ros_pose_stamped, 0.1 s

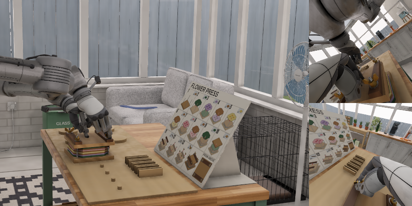R 696 -40 99, 36 6 -93, 15 -99 0, 0, tips 17 39 133, 17 63 135, 7 48 68, -11 47 60. L 639 23 85, 22 -54 -81, -29 76 -58, 0, tips 23 -48 87, 20 -48 133, 6 -47 81, -10 -43 72. Base. Camera 273 -1629 526, 34 92 -19, 94 -34 3
right_pose: {position: {x: 0.6961, y: -0.0402, z: 0.0989}, orientation: {x: -0.979, y: -0.075, z: -0.187, w: 0.015}}
right_gripper: {position: 0.0000}
right_thumb: {thumb_x: 0.0168, thumb_y: 0.0393, thumb_z: 0.1334}
right_index: {index_x: 0.0171, index_y: 0.0626, index_z: 0.1353}
right_middle: {middle_x: 0.0070, middle_y: 0.0484, middle_z: 0.0679}
right_ring: {ring_x: -0.0110, ring_y: 0.0469, ring_z: 0.0603}
left_pose: {position: {x: 0.6391, y: 0.0231, z: 0.0846}, orientation: {x: -0.175, y: 0.935, z: -0.301, w: 0.061}}
left_gripper: {position: 0.0000}
left_thumb: {thumb_x: 0.0225, thumb_y: -0.0478, thumb_z: 0.0865}
left_index: {index_x: 0.0198, index_y: -0.0484, index_z: 0.1333}
left_middle: {middle_x: 0.0062, middle_y: -0.0472, middle_z: 0.0807}
left_ring: {ring_x: -0.0105, ring_y: -0.0434, ring_z: 0.0719}
base: {forward: 0.0000, left: 0.0000, turn_left: 0.000}

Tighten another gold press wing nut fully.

right_pose: {position: {x: 0.6969, y: -0.0406, z: 0.0977}, orientation: {x: -0.980, y: -0.046, z: -0.191, w: 0.008}}
right_thumb: {thumb_x: 0.0206, thumb_y: 0.0705, thumb_z: 0.1186}
right_index: {index_x: 0.0232, index_y: 0.0297, index_z: 0.1181}
right_middle: {middle_x: 0.0069, middle_y: 0.0481, middle_z: 0.0676}
right_ring: {ring_x: -0.0109, ring_y: 0.0469, ring_z: 0.0603}
left_pose: {position: {x: 0.6380, y: 0.0240, z: 0.0726}, orientation: {x: -0.175, y: 0.937, z: -0.296, w: 0.059}}
left_thumb: {thumb_x: 0.0224, thumb_y: -0.0479, thumb_z: 0.0865}
left_index: {index_x: 0.0210, index_y: -0.0387, index_z: 0.1285}
left_middle: {middle_x: 0.0062, middle_y: -0.0474, middle_z: 0.0813}
left_ring: {ring_x: -0.0112, ring_y: -0.0437, ring_z: 0.0722}
base: {forward: -0.0001, left: 0.0000, turn_left: -0.001}
